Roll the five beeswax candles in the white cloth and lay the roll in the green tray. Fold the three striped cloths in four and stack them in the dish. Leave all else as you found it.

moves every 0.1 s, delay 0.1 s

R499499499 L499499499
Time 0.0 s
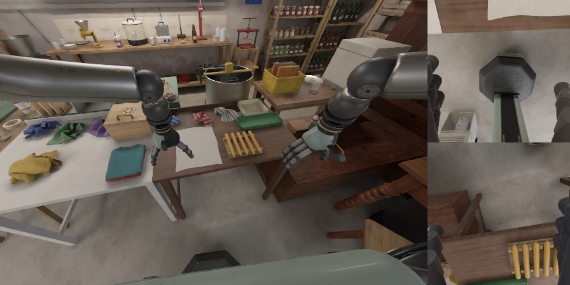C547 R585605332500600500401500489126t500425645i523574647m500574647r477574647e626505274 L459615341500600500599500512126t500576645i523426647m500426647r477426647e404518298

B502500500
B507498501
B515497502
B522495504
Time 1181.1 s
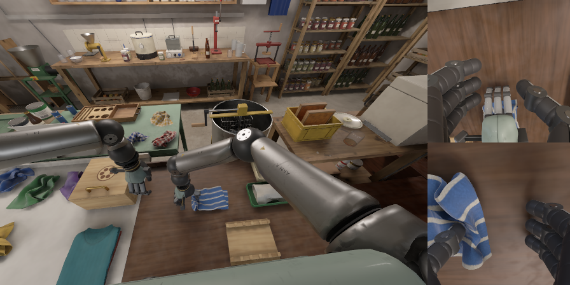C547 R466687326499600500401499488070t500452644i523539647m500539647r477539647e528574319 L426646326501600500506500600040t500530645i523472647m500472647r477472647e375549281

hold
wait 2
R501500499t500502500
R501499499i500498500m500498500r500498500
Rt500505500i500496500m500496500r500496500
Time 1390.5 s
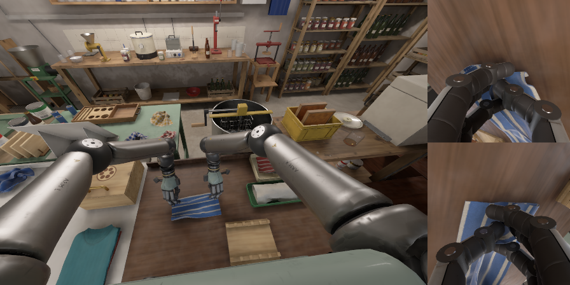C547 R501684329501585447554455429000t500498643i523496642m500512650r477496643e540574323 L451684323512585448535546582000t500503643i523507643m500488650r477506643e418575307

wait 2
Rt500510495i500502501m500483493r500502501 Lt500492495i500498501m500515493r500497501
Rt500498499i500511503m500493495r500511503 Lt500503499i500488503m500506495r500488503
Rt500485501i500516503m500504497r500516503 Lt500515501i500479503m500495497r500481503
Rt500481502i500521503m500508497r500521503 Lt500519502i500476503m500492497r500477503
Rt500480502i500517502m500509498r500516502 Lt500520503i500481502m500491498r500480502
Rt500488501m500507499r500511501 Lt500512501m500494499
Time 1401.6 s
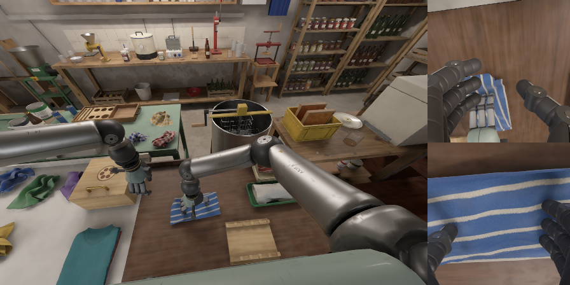C547 R477688317498600500402498481097t500442644i523556646m500557646r477556646e544583321 L426646326500600500506500600040t500530645i523472647m500472647r477472647e376547282

Rt500506501i500497501m500496501r500495501
Rt500511501i500494501m500493501r500493501
Rt500518501i500490501m500490501r500489501
R502503499t500518501i500489501m500489501r500489501
Rt500516500
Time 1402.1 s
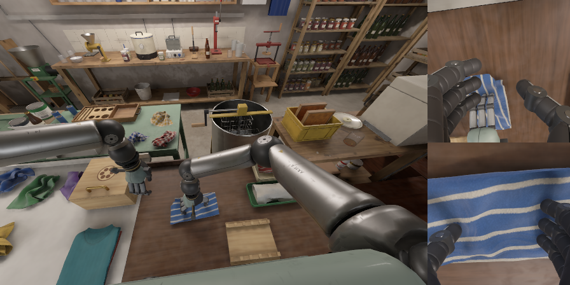C547 R477688317498600500402498481082t500451645i523552647m500551647r477550647e544583321 L426646326500600500506500600040t500530645i523472647m500472647r477472647e376547282

Rt500512499i500491500m500492500r500492500
Rt500510499i500491500m500493500r500493500
R503503499t500508498i500491499m500492499r500492499
Rt500510498i500487499m500488499r500488499
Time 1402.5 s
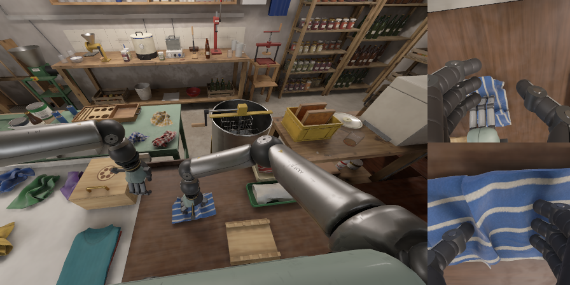C547 R476688317498600500402498481063t500464645i523545647m500544647r477543647e544583321 L426646326500600500506500600040t500530645i523472647m500472647r477472647e376547282

Rt500506498i500490499m500491499r500491499
Rt500497500i500497500m500497500r500498500
Rt500491502i500501501m500502501r500502501
R503502499500500500500t500487502i500506501m500506501r500507501
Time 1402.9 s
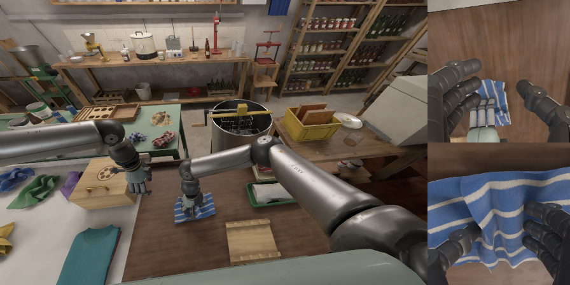C547 R477688317498600500402498481050t500469643i523537646m500536646r477536646e544583321 L426646326500600500506500600040t500530645i523472647m500472647r477472647e376547282

Rt500494501i500501501m500501501r500502501
Rt500494500i500503500m500503500r500504500
Rt500495500i500502500m500502500
R501503499t500495500m500503500r500503500
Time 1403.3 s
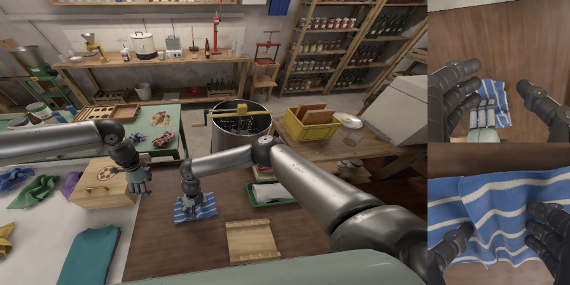C547 R477688317498600500402498481062t500459645i523539646m500539646r477539646e544583321 L426646326500600500506500600040t500530645i523472647m500472647r477472647e376547282

Ri500502501
Rt500497500
Ri500503501
Rm500503501r500503501
hold
Rt500499501
Ri500503501
Ri500503501r500501500
Rt500498500i500505501m500504500r500503500
Rt500497500i500506500
